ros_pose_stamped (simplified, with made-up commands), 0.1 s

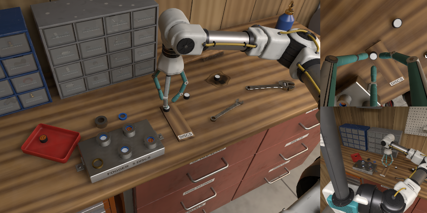R 592 -113 55, 0 0 -100, -97 -25 0, 32, tips 0 -23 199, 19 11 199, -20 11 200. Camera 64 313 725, 56 -42 -72, -57 -82 4
pose: {position: {x: 0.5921, y: -0.1128, z: 0.0555}, orientation: {x: -0.790, y: 0.613, z: 0.000, w: 0.003}}
gripper: {position: 0.0323}
thumb: {thumb_x: 0.0000, thumb_y: -0.0226, thumb_z: 0.1991}
index: {index_x: 0.0194, index_y: 0.0110, index_z: 0.1994}
middle: {middle_x: -0.0197, middle_y: 0.0113, middle_z: 0.1995}

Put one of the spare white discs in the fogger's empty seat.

pose: {position: {x: 0.5913, y: -0.1127, z: 0.0492}, orientation: {x: -0.790, y: 0.613, z: 0.000, w: 0.003}}
gripper: {position: 0.0324}
thumb: {thumb_x: 0.0000, thumb_y: -0.0227, thumb_z: 0.1991}
index: {index_x: 0.0189, index_y: 0.0111, index_z: 0.1994}
middle: {middle_x: -0.0190, middle_y: 0.0112, middle_z: 0.1995}
